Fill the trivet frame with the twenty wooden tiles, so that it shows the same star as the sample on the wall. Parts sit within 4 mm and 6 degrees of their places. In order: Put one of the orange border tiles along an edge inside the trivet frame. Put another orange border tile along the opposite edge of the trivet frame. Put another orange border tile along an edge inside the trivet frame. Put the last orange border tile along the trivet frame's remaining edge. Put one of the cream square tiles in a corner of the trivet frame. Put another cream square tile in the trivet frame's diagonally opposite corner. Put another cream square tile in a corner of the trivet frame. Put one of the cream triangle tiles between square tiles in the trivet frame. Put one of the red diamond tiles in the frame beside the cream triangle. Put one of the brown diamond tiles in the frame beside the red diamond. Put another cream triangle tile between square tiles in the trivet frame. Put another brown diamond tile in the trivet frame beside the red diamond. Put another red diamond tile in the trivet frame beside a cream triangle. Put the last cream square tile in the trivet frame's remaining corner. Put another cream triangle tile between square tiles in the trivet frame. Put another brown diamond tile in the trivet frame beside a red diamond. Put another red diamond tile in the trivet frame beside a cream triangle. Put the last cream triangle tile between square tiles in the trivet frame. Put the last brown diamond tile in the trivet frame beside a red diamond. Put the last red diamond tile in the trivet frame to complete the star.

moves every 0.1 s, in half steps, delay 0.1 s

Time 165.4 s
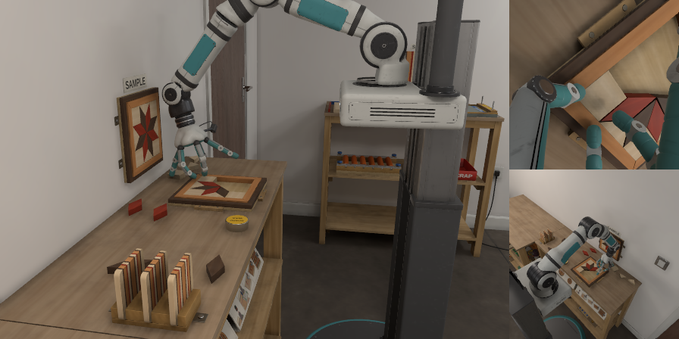C517 R459605583528595484481489403043t500471647i612464630m518524647r483524647l387464629e509470579

R516498533i503499497
R511498521i504499496
Ri504499496
R502490500i504499496
R500478498
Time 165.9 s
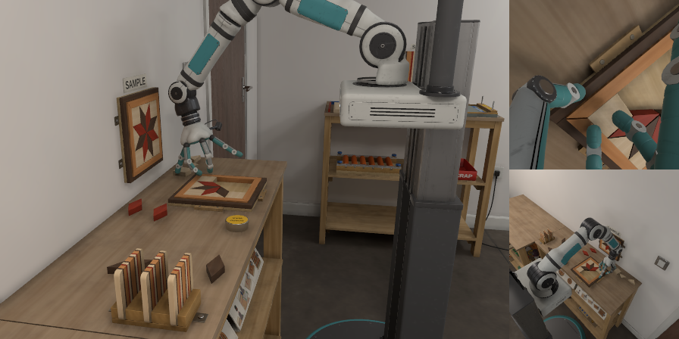C517 R461605589528595484481489402043t500471647i610465632m518524647r483524647l387464629e510469581

R500470498
R502470500
R502478500
R502488500
hold
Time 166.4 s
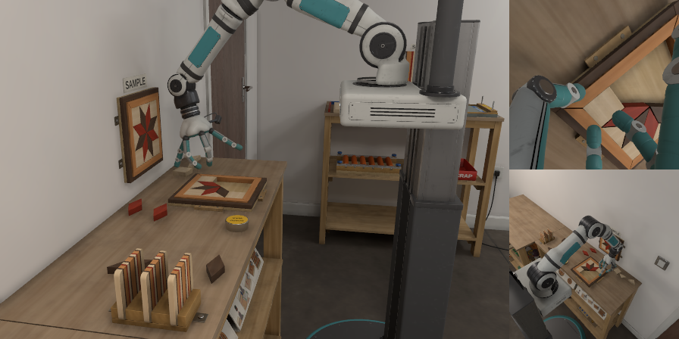C517 R461599588528595484481489402043t500471647i611464631m518524647r483524647l387464629e512466580

hold
R497498518
R492498537
R490500553
R486504561
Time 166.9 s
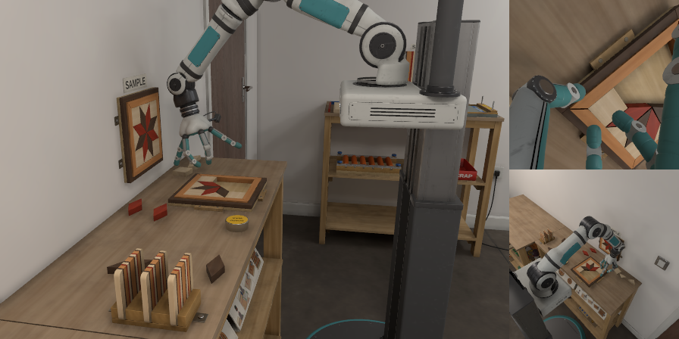C517 R460598592529595484481489402043t500471647i611464631m518524647r483524647l387464629e512467582

R488508555
R493508539
R497504520
R500498506
hold
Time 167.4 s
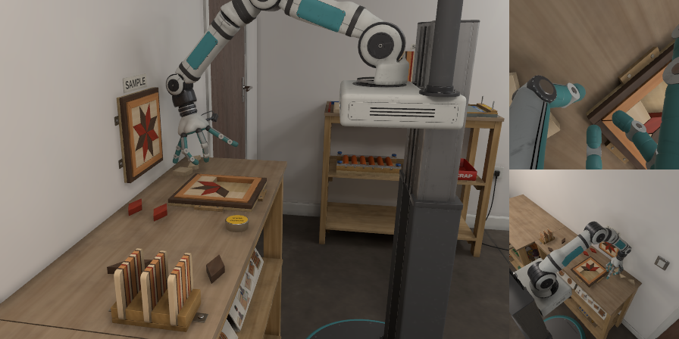C517 R457600604529594484481489402043t500471647i611464631m518524647r483524647l387464629e511473588

hold
hold
hold
R504512500
R504524500
R504524500
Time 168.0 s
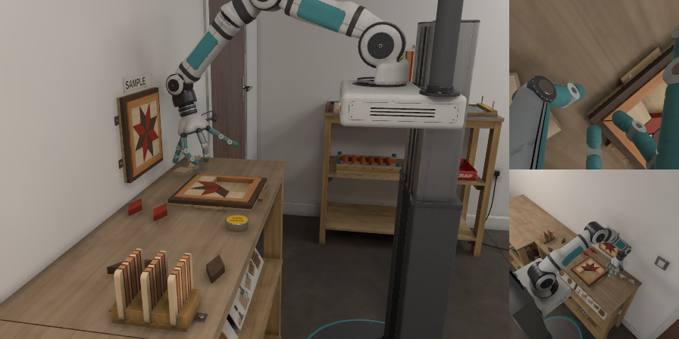C517 R457602603528595484481489402043t500471647i611464631m518524647r483524647l387464629e510474588

R504514500502500500500
R510506497
R518500493
R525498490
R531498488
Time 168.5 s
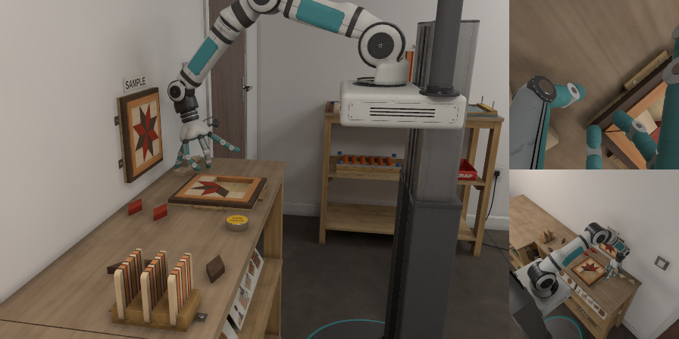C517 R459605603529595485481490402043t500471647i611464631m518524647r483524647l387464629e510474588

R537498487
R537498487
R533498488
R527498490
R516496495
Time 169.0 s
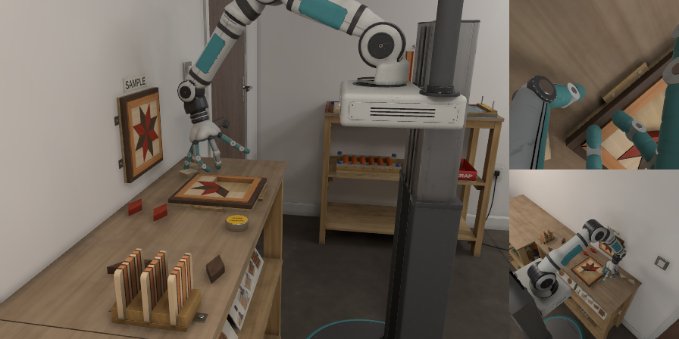C517 R467605599528595485481490402043t500471647i611464631m518524647r483524647l387464629e512468587

R506494500
R498484500
R498474502
R500470502
R502472500
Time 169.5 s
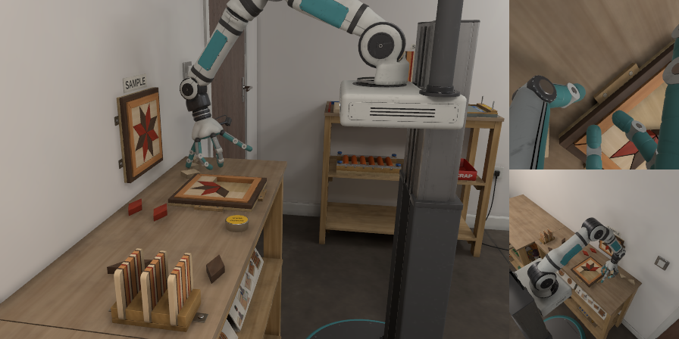C517 R469602599529595485481490402043t500471647i611464631m518524647r483524647l387464629e514465586

R502482500
hold
hold
hold
R484500505502514506500t500497500m502503500r498503500
R464502508507532512500t500493500m504505500r496506500
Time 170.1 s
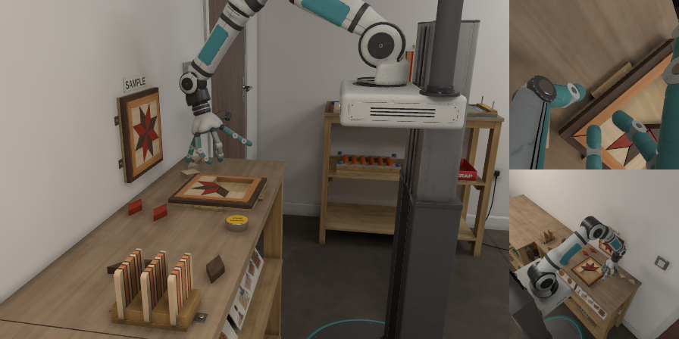C517 R468599599528595485480490403043t500471647i611464631m518524647r482524647l387464629e515463586

R451506511513550517500t500490500m506508500r494508500
R443510512519564521500
R441512512523568520500r497504500
R443516510523562518500
R450516507519548513500
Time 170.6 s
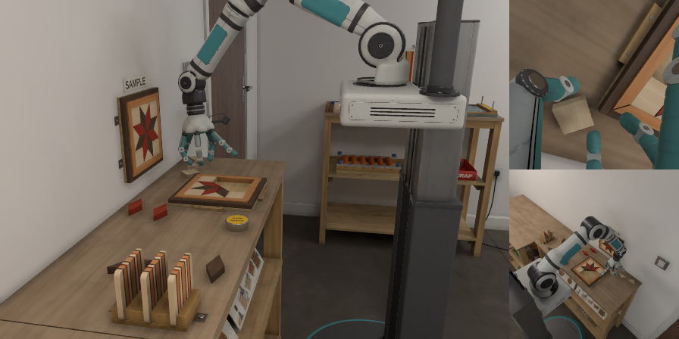C517 R453602602506600492434498425063t500460647i611464631m523532647r477532647l387464629e514464585

R462512507515534507500
R480506505508518503500
R496502502502506502500
hold
hold
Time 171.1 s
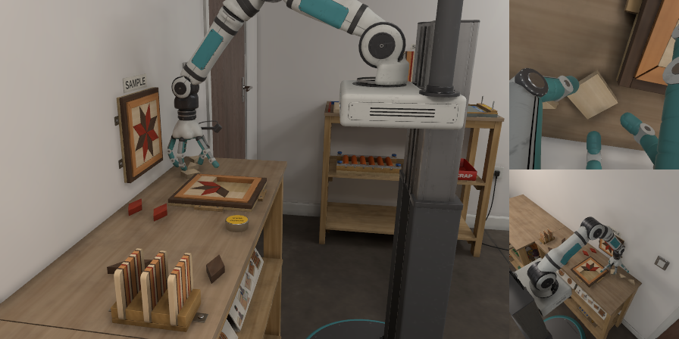C517 R446604603500600500420500441064t500460647i611464631m524532647r476532647l387464629e512467583

R500512502500504500500
R500526502500508500500
R500530502
R500522502
R502514502
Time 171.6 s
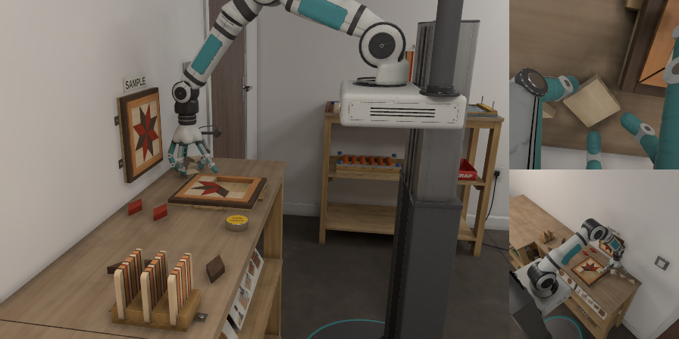C517 R445610603500600500418500443064t500460647i611464631m524532647r476532647l387464629e510471584

R504508500
hold
Ri501499498
hold
Ri502499498
Rt500502500m498498500r501499500
Rt500505500i502499498m496496500r503496500
Rm496496500
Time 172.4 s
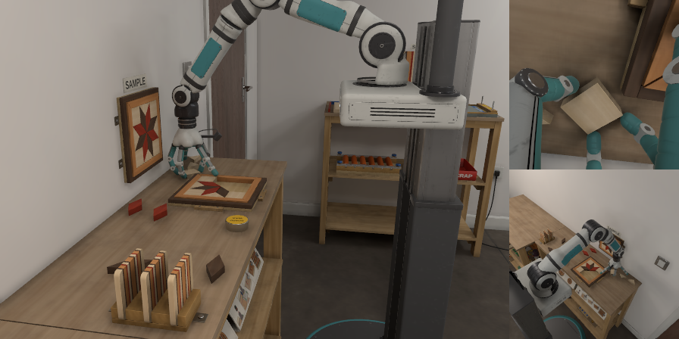C517 R445611603500600500418500443062t500461647i612464630m523532647r477532647l387464629e510472584

Rt500505500m497495500r503496500
Rt500501499m499498499r501499499
Rt500505498i499500501m498496498r502497498l503501503
R502496502t500506498i496501504m497496498r503496498l506502505
R502480500i494502505
